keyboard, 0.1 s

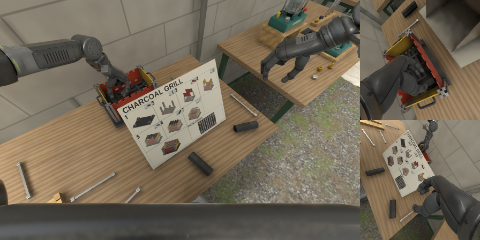R 301 354 378, 0 100 0, -95 0 32, 40, tips 15 19 124, 23 74 126, 7 74 125, -10 41 67, -21 39 60. L -270 530 461, -29 92 -27, -73 -39 -56, 35, tips 15 -22 124, 24 -71 125, 6 -72 126, -10 -40 66, -21 -39 60. Base. Head 0 58. Camera 1456, 0 85 53, 100 0 0

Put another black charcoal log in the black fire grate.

R> a1 f2 z2 thumb 0 -3 0 index 0 2 0 middle 0 2 0 L> r1 thumb 0 1 0 index 0 -1 0 middle 0 -1 0
